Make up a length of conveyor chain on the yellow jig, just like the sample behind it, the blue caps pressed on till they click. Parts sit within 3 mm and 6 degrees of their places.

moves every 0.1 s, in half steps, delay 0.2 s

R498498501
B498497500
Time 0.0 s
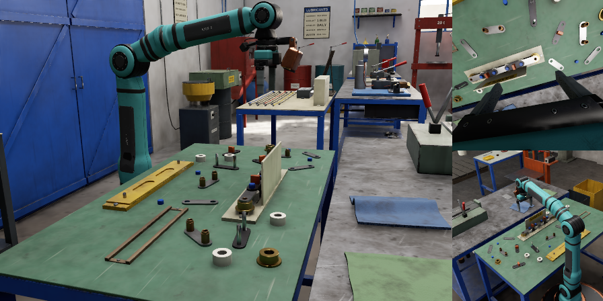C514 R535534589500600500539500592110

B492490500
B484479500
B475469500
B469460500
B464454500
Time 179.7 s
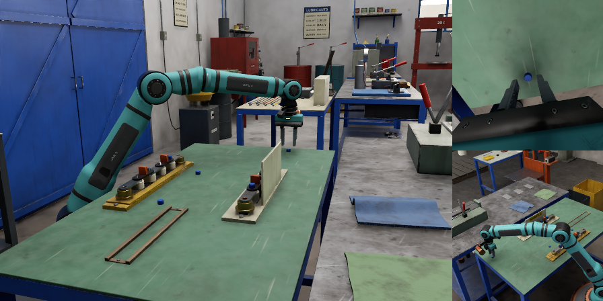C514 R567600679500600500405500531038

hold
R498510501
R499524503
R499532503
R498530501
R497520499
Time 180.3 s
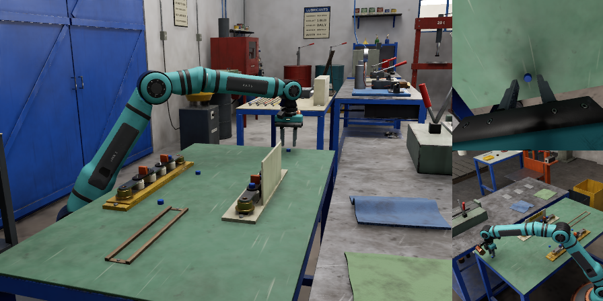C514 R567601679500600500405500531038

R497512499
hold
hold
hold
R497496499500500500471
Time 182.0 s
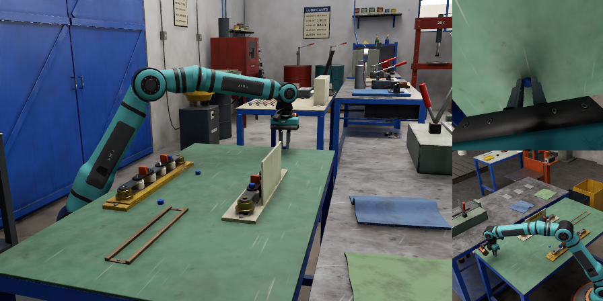C514 R561601674500600500405500531017

R384462417
R384464414
R384466417
R384466417
R384468417
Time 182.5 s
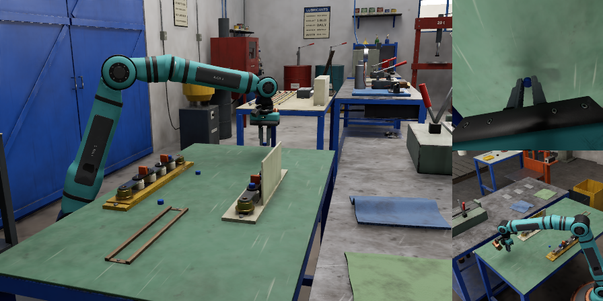C514 R538594657501600500405500530017

R383470415
R384472414
R383474415
R383476415
R383478415
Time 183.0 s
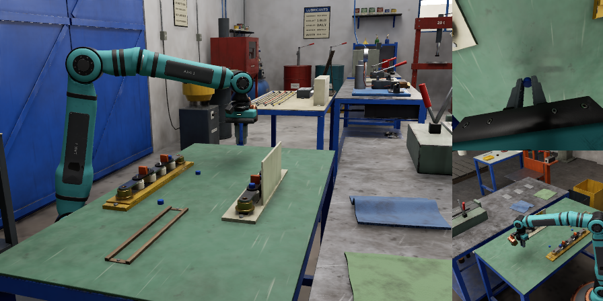C514 R514588639500600500405500531017

R383478415
R382480413
R382480413
R382484413
R383486415
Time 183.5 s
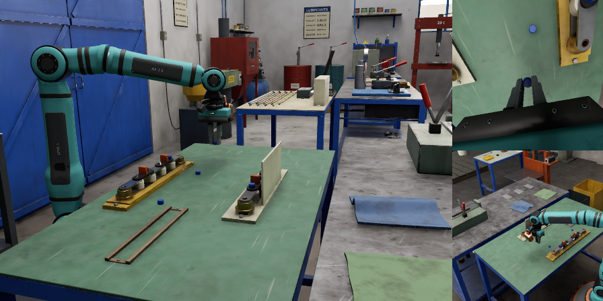C514 R489584621500600500405500531017

R383488415
R383492415
R383498415
R384504417
R402512429
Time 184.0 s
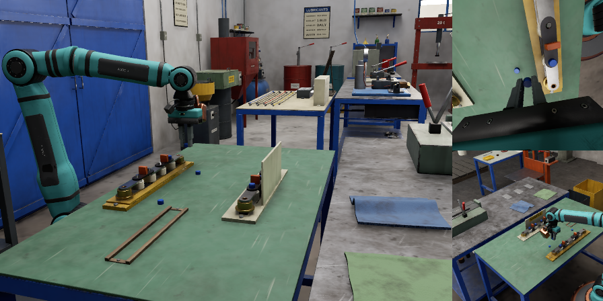C514 R465581602501600501405500530017

R425520446
R456524467
R478520485
R493512495
hold
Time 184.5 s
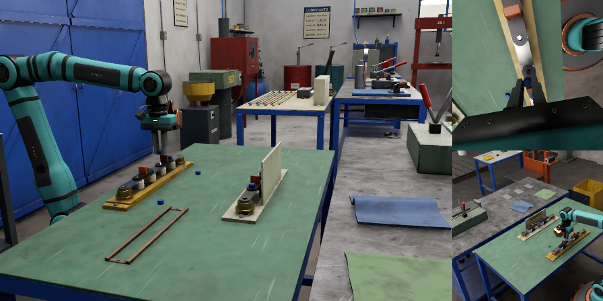C514 R446584588500600500405500531017

hold
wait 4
R499500503
hold
hold
hold
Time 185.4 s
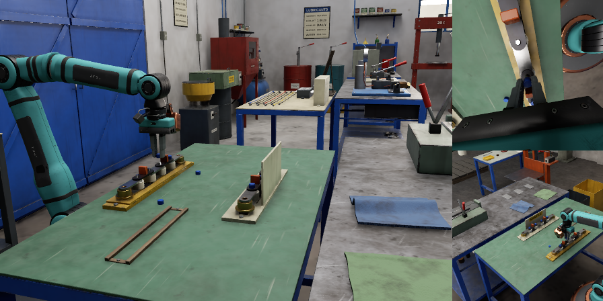C514 R445586588500600500405500531017

R498512501
R498524501
R498530501
R498524501
R498518501
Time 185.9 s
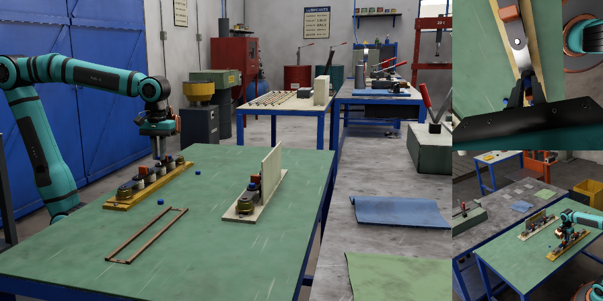C514 R445589588500600500405500531017

R498514501
R498514501
R498512501
hold
hold
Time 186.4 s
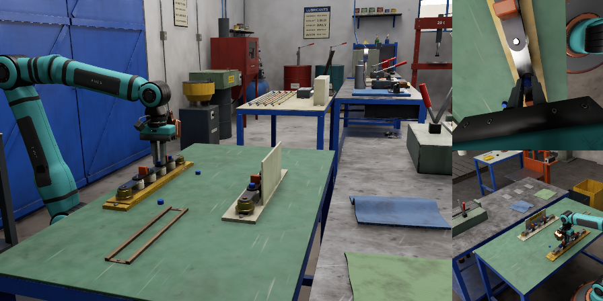C514 R445592588500600500405500531017

R498504501
R498500501500500500511
R498498501
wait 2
R498494501
R498482501
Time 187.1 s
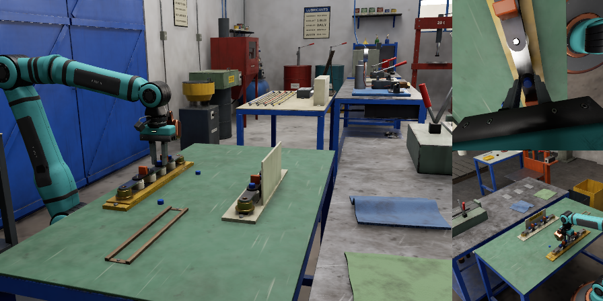C514 R445592588500600500405500531028

R504466502
R519448510
R540438518500500500510
R566444531
R585460539
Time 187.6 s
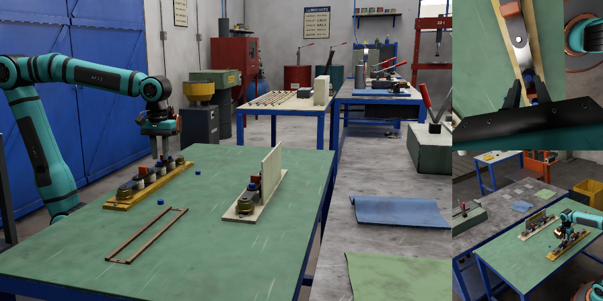C514 R447587589500600500405500531028

R596490547
R597518546
R589548544
R578568536
R557578527
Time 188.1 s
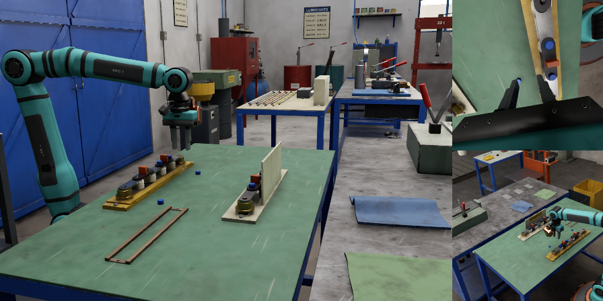C514 R466583597500600500405500531038

R538576518
R519560510
R507542505
hold
hold
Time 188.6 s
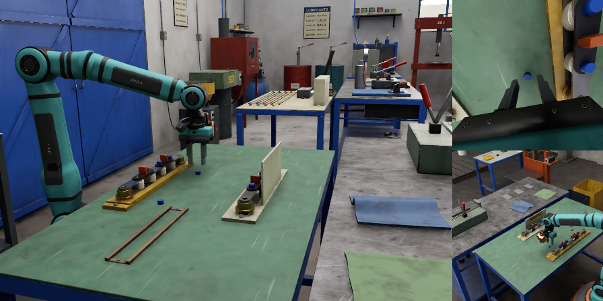C514 R476598602500600500405500531038

R497500499
hold
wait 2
R499510503
R500522504
R500532504
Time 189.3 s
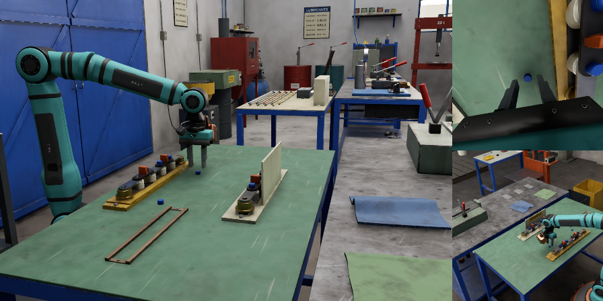C514 R476600602500600500405500531038

R499530503
R498522501
R497512499
hold
hold
